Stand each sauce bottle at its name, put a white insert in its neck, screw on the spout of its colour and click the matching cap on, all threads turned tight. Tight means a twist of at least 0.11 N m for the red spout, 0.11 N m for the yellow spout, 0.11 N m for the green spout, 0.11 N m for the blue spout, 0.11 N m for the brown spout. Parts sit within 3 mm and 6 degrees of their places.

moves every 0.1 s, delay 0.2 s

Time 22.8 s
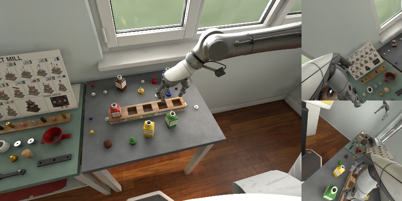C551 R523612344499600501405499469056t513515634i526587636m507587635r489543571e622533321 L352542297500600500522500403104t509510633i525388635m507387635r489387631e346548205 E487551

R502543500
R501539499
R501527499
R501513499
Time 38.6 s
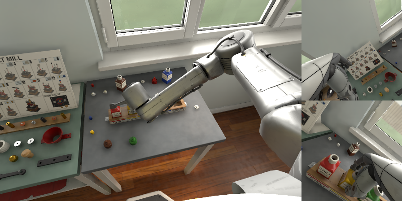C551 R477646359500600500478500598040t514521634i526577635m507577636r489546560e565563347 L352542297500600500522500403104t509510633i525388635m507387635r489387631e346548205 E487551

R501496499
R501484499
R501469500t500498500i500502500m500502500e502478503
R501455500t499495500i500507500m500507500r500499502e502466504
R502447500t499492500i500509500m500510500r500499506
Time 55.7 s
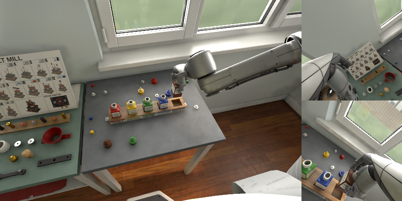C551 R534628373500600500479500598038t514521634i526575635m507576635r489547560e616539327 L352542297500600500522500403104t509510633i525388635m507387635r489387631e345549205 E487551

Rt501522495
Rt501522495
Rt501522495
R500500499t501522495
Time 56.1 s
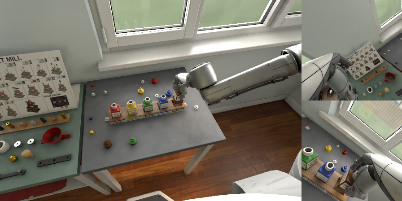C551 R534636372500600500478500598038t514521634i526575635m507576635r489547560e616542327 L352542297500600500522500403104t509510633i525388635m507387635r489387631e346549205 E487551

R500505500500502500500t501522495
R500511500500504500500t501522495
R500513499t501522495
R500512499t501522495
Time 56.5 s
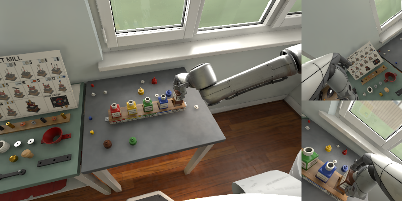C551 R534637372500600500480500598038t514521634i526575635m507576635r489547560e615544328 L352542297500600500522500403104t509510633i525388635m507387635r489387631e346549205 E487551

R501513499t501522495e495508505
R501514499t501522495
R501513499t501522495
R501510499t501522495
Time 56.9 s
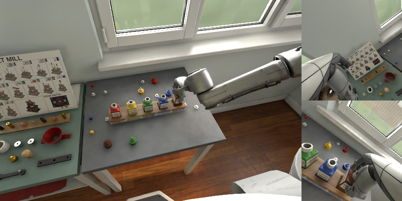C551 R534643372500600500482500598038t514521634i526575635m507576635r489547560e614548329 L352542297500600500522500403104t509510633i525388635m507387635r489387631e346549205 E487551

R501505499t501522495
Rt501522495i498490498
Rt501522495
Rt501522495
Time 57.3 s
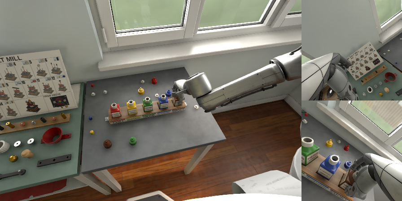C551 R534646372500600500481500598038t514521634i526575635m507576635r489547560e614550329 L352542297500600500522500403104t509510633i525388635m507387635r489387631e346548205 E487551

Rt501517497i499492498m499492498
Rt500506499i500497499m500497499
R501500499t500499500i500501500m500501500
R501499499
R501497499i500501500m500501500
R501488499t500499500i500501500m500501500
R501479499t500498500i500503500m500503500
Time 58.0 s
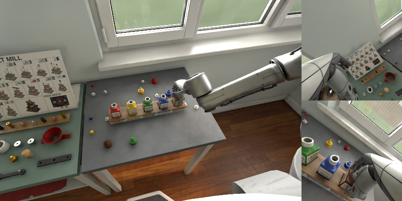C551 R534646372500600500481500598042t513519634i525577636m507578635r489547560e614550329 L352542297500600500522500403104t509510633i525388635m507387635r489387631e346548205 E487551

R501474499t499494500i500508500m500508500r500498503
R500477499r500497507
R500485500t500498500r500497507
Rt500501500r500499506
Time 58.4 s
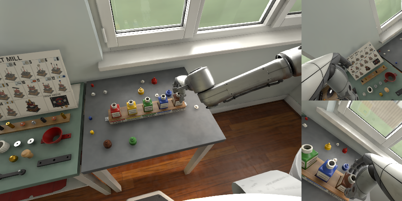C551 R534637372500600500482500598054t513514634i525584636m507584635r489545563e615544328 L352542297500600500522500403104t509510633i525388635m507387635r489387631e346548205 E487551

Rt500502500r500499504
Rr500500503
hold
Rt499498501i499504501m499495498r500500501
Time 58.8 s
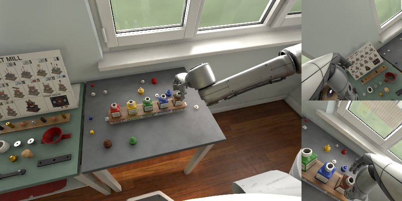C551 R534636372500600500481500598054t513515634i525585636m507586635r489543570e616543327 L352542297500600500522500403104t509510633i525388635m507387635r489387631e346548205 E487551

Rt498490501i496513501m498477487
Rt497481500i494521500m499464466
Rt497478498i494521498m500469457
Ri495514498m501484464
Ri497506498m501499481
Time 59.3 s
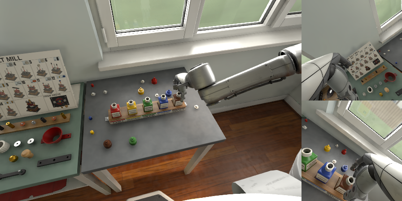C551 R534636372500600500481500598061t511502635i521603637m505555611r489543571e616543327 L352542297500600500522500403104t509510633i525388635m507387635r489387631e346548205 E487551

Rm501499490
Rt500499500m500500495
R503500499t500504501i499499501e498497501
R512504498t501508501i499496500
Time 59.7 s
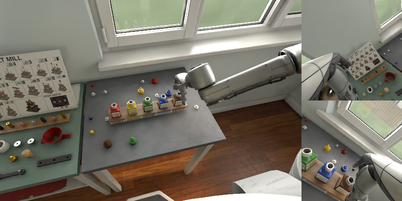C551 R534636372500600500481500598072t509490633i517610635m507547582r489543571e616543327 L352542297500600500522500403104t509510633i525388635m507387635r489387631e346548205 E487551

R522510496t502511500i500492500
R534516494500499500500t502511500i500491500
R540519493500498500500t502510500i500490500
R543520493500498501500t502510500i500490500
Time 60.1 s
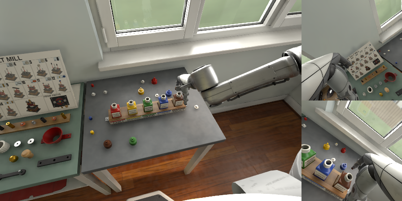C551 R540639372500600500481500598059t510500634i516603635m506547581r489543571e620544323 L352542297500600500522500403104t509510633i525388635m507387635r489387631e346549205 E487551

R542520493500498501500t502510500i500489500e522502477
R536516494t502510500i500489500e516499482
R527513495500499500500t502510500i500489500
R515507497t502509500i500489500
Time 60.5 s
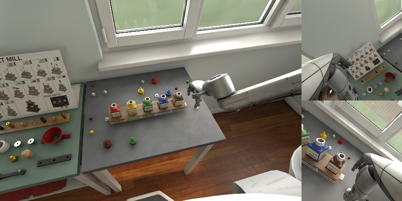C551 R556647369500600500478500598040t512512634i516590635m506547581r489543571e629545314 L352542297500600500522500403104t509510633i525388635m507387635r489387631e345549205 E487551

Rt501508500i500489500
Rt501507500i500489500
Rt501507500i500495500
Rt501504500i500498500
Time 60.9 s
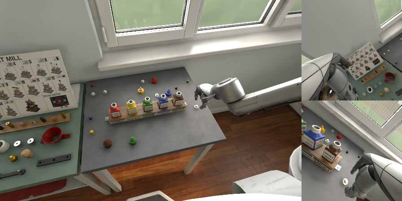C551 R562649368500600500478500597023t514523634i517576636m506547581r489543571e631545312 L352542297500600500522500403104t509510633i525388635m507387635r489387631e345548205 E487551

Rt500503499i500493498m500500499
Rt500499500i500498500
Rt500502500i499499500
R500499500t500502500i500499500
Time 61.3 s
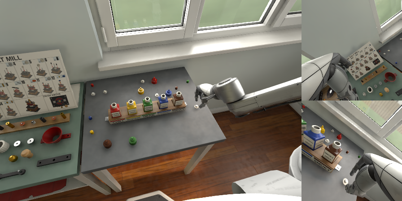C551 R562649368500600500478500598014t515529634i517570635m506547580r489543571e631545312 L352542297500600500522500403104t509510633i525388635m507387635r489387631e345548205 E487551

Rt501512498i502489497m500500498r500500498
Rt500501500i499500500m500500501r500500501
R500500499t500502500i500499500m500500501r500500501
R500504500t499496502i498506502
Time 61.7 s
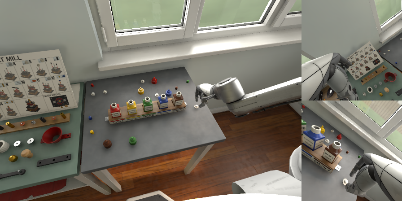C551 R562649368500600500478500598005t516534633i518564634m506547579r489543570e630545312 L352542297500600500522500403104t509510633i525388635m507387635r489387631e345548205 E487551

R499511503t500498501
R499515504
R500515503i500501500
R500512500t500503499i500497499
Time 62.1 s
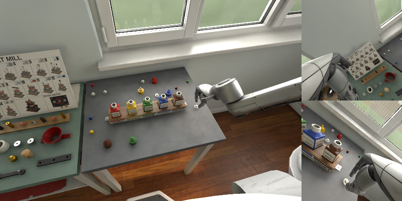C551 R561652369500600500478500598011t515531634i516569636m507547580r489543571e629548314 L352542297500600500522500403104t509510633i525388635m507387635r489387631e345548206 E487551

R501507499t501507498i501493498m500500498r500500498
R500504499t500501500i500499500m500500501r500500499
Rt500503500i500497500m500500499r500500499
Rt500502500i500498500m500500497r500500497
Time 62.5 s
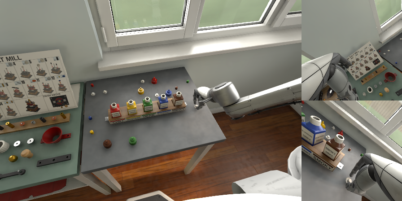C551 R561656370500600500478500598005t516535633i517565634m507547579r489543571e629551314 L352542297500600500522500403104t509510633i525388635m507387635r489387631e345548205 E487551

Rt500504499i500496499
Rt500504499i501496499m500500497r500500497
Rt500504499m500500497r500500497
Rm500500497r500501497
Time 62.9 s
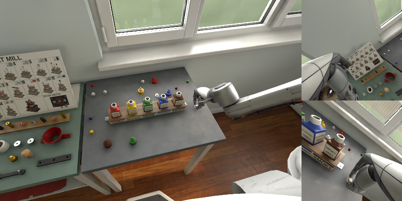C551 R561657370500600500478500598004t516536633i517564635m507547577r489543568e629551314 L352542297500600500522500403104t509510633i525388635m507387635r489387631e345548205 E487551

Rt500503500m500500497
Rt500502500m500501497
Rt500503500i500498500r500501499
R501498499t500503499m500500499
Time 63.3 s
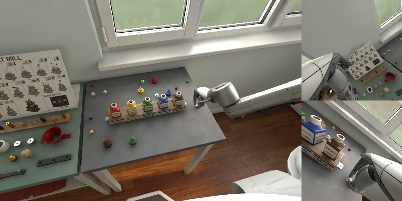C551 R561657370500600500478500598001t516538633i518562634m507547573r489544564e629551314 L352542297500600500522500403104t509510633i525388635m507387635r489387631e345548205 E487551

R501486499t500503499
R499472499t500504499i500496499
R493458500e501471498
R485451500e498468501
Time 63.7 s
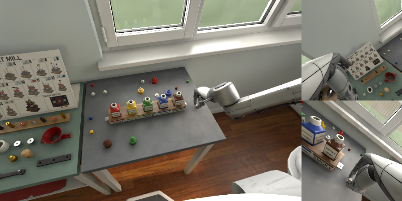C551 R561653370500600500478500598002t516538634i517563635m507548572r489545564e630547313 L352542297500600500522500403104t509510633i525388635m507387635r489387631e345548205 E487551

R473452502
R462460503
R454469504
R453476504e471493529
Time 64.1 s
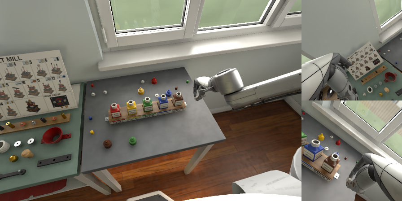C551 R553635371499600500478500598001t516538634i517563635m507548572r489545564e627537316 L352542297500600500522500403104t509510633i525388635m507387635r489387631e345549206 E487551

R461488502
R473497501
R487501500
hold
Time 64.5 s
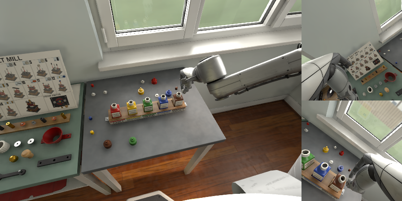C551 R536628372500600500478500598001t516538634i517563635m507548572r489545564e618537325 L352543297500600500522500403104t509510633i525388635m507387635r489387631e346549205 E487551

R501500499
hold
hold
hold
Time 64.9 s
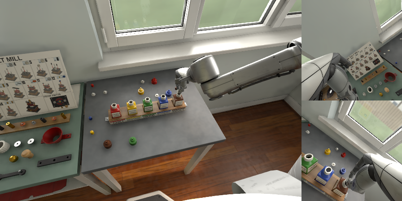C551 R534628372500600500478500598001t516538634i517563635m507548572r489545564e617537326 L352542297500600500522500403104t509510633i525388635m507387635r489387631e346549205 E487551

R502503499
R502506499
R502508499
R501508499
R501509500
